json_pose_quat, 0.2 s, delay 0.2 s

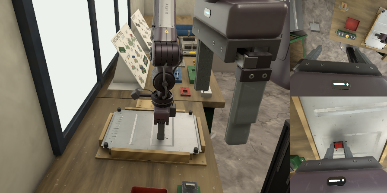R 397 -64 901, 0 0 -100, -17 -99 1, 31. L 389 324 1249, 0 0 -100, 0 -100 0, 110. Base. Camera 494 559 1391, -6 -87 -48, -100 7 -1
{"right": {"position": [0.397, -0.064, 0.901], "rotation": [0.002, 0.996, -0.084, -0.001], "gripper": 0.031}, "left": {"position": [0.389, 0.324, 1.249], "rotation": [0.001, 1.000, 0.000, -0.001], "gripper": 0.110}, "base": [0.000, 0.000, 0.000]}

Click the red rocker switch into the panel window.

{"right": {"position": [0.397, -0.064, 0.909], "rotation": [0.003, 0.997, -0.083, -0.003], "gripper": 0.037}, "left": {"position": [0.389, 0.324, 1.248], "rotation": [0.000, 1.000, 0.000, -0.002]}}
